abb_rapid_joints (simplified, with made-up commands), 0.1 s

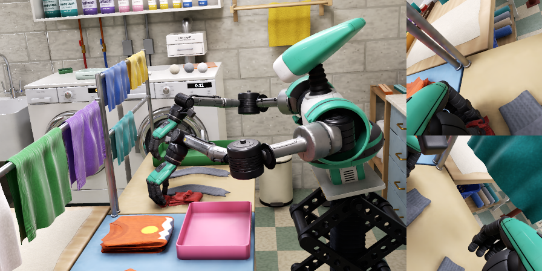R joints 86 45 -66 91 71 -68 16, 622 -148 91, 0 1 -100, 88 47 0, 33, tips 15 23 124, 21 71 125, 4 71 125, -12 72 122, -27 74 109. L joints 95 28 -89 86 52 -86 87, 617 92 18, -5 -3 -100, -89 -45 6, 0, tips 15 -38 126, 22 -54 127, 4 -52 127, -12 -47 122, -27 -49 110. Torso joints 201. Base. Camera 369 1550 675, 6 -96 -29, -100 -4 -8
T_ROB_R: MoveAbsJ [86.3,44.8,-66.3,90.9,70.7,-67.9,15.8], v10, fine, tool0;
T_ROB_R: g_MoveTo 33.2;
T_ROB_R: Set_thumb [15.0,22.9,124.1];
T_ROB_R: Set_index [20.7,70.7,125.3];
T_ROB_R: Set_middle [4.0,71.4,124.9];
T_ROB_R: Set_ring [-12.3,72.0,121.7];
T_ROB_R: Set_little [-27.2,74.2,109.1];
T_ROB_L: MoveAbsJ [95.4,27.5,-89.4,86.4,52.1,-85.9,87.4], v10, fine, tool0;
T_ROB_L: g_MoveTo 0.0;
T_ROB_L: Set_thumb [15.2,-38.1,125.8];
T_ROB_L: Set_index [21.7,-53.8,126.6];
T_ROB_L: Set_middle [4.1,-52.3,127.1];
T_ROB_L: Set_ring [-12.5,-47.1,122.0];
T_ROB_L: Set_little [-27.2,-48.8,109.6];
Set_torso [200.5];
Set_base [0.0,0.0,0.0];

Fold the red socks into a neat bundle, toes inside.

T_ROB_R: MoveAbsJ [86.4,44.8,-66.3,91.0,70.7,-67.9,15.9], v10, fine, tool0;
T_ROB_R: g_MoveTo 32.9;
T_ROB_R: Set_thumb [15.1,22.6,124.2];
T_ROB_R: Set_index [20.7,70.0,125.2];
T_ROB_R: Set_middle [4.0,71.5,124.9];
T_ROB_R: Set_ring [-12.4,71.9,121.7];
T_ROB_R: Set_little [-27.2,74.1,109.1];
T_ROB_L: MoveAbsJ [96.1,28.2,-89.3,88.4,51.5,-86.6,87.5], v80, fine, tool0;
T_ROB_L: Set_thumb [17.1,-65.5,115.0];
T_ROB_L: Set_index [19.8,-38.4,120.6];
T_ROB_L: Set_middle [4.7,-43.0,122.7];
T_ROB_L: Set_ring [-12.4,-47.1,121.8];
T_ROB_L: Set_little [-27.9,-49.5,109.5];
Set_base [0.0,-0.1,0.0];
